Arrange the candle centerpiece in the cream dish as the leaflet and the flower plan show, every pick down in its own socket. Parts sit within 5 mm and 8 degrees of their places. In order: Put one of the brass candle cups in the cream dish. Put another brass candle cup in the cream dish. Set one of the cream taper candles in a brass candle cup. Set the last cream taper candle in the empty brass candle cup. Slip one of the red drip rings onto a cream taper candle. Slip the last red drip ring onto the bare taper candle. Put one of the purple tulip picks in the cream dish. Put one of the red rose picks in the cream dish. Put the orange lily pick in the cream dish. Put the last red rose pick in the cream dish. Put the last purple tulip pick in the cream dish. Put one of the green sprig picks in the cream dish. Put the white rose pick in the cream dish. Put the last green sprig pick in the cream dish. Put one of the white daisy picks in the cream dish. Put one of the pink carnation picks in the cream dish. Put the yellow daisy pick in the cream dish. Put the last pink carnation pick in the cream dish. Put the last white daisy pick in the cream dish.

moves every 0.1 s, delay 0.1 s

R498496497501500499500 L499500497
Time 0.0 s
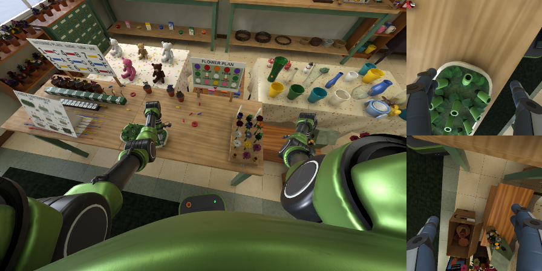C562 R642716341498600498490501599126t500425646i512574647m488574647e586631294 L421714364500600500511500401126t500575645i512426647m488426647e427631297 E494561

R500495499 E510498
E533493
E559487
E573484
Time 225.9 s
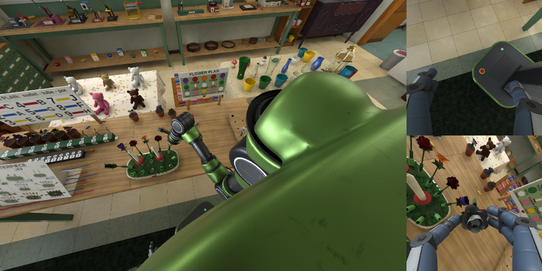C558 R450660353470574560534450579045t500469645i512531647m488532646e524656277 L430775212506589545598503482126t500575645i512426647m488426647e456656203 E458557

R438483471484509505500
R437488471482508502500
R438496474481507499500
R441505477480505495500
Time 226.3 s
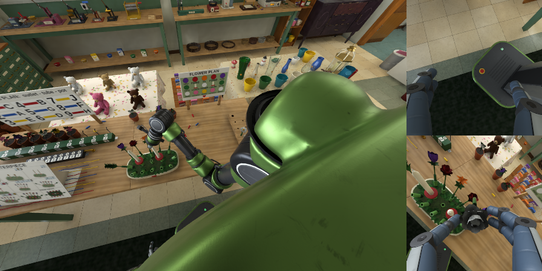C558 R429655344472583548545467583045t500469645i512531647m488532646e510654285 L431775212506589545598503482126t500575645i512426647m488426647e456656203 E458557

R448515482480503492500
R456524487481501489500
R466531492482499488500
R474536495482498487500
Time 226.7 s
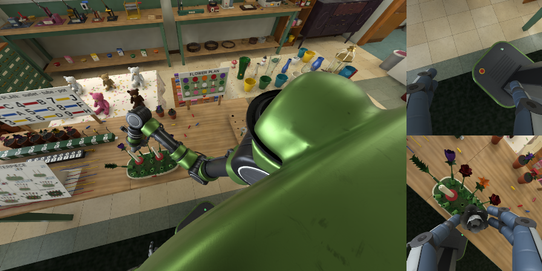C558 R410662338485596525545484588045t500469645i512531647m488532646e492646295 L431775212506589545598503482126t500575645i512426647m488426647e457656203 E458557

R482540497483497487500
R488544498483497487500
R493544497485498489500
R497541497488498492500
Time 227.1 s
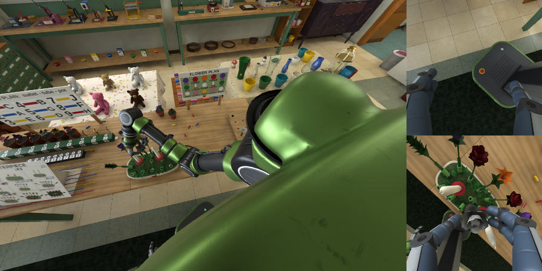C558 R406675337499600507541494591045t500469645i512531647m488532646e485641299 L431775212506589545598503482126t500575645i512426647m488426647e457656202 E458557

R500532497493499495500
hold
R501507497499500499500
hold
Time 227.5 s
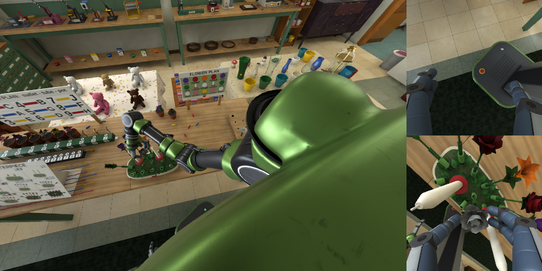C558 R405685336505600498540500592045t500469645i512531647m488532646e482638302 L431775212506589545598503482126t500575645i512426647m488426647e457656202 E458557

hold
hold
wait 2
R500502499
R501504499500500501500
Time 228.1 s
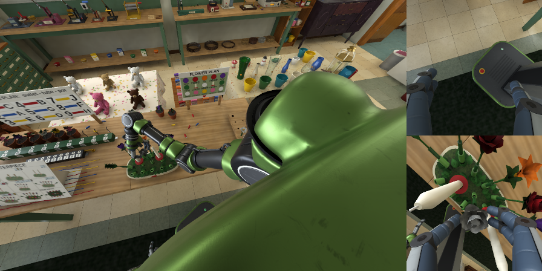C558 R405685336505600498540500592045t500469645i512531647m488532646e482638303 L431775212506589545598503482126t500575645i512426647m488426647e457656202 E458557

R501506499
R501507498501500502500
R500507498
R500508498
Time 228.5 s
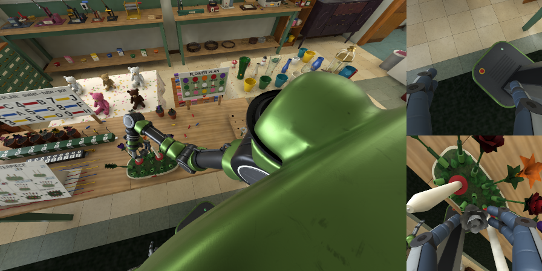C558 R405687336503600498540500592045t500469645i512531647m488532646e482639302 L431775212506589545598503482126t500575645i512426647m488426647e457656202 E458557

R500507498
R500508498500500500500
R500507498
R500507498
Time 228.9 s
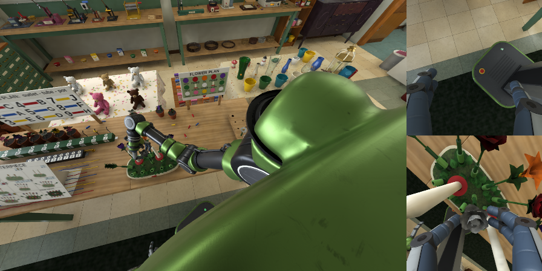C558 R405690336503600499540500592045t500469645i512531647m488532646e483639302 L431775212506589545598503482126t500575645i512426647m488426647e457656202 E458557

R500507498
R501507498
R501508498t500508499i500492498m500493499
R501508498
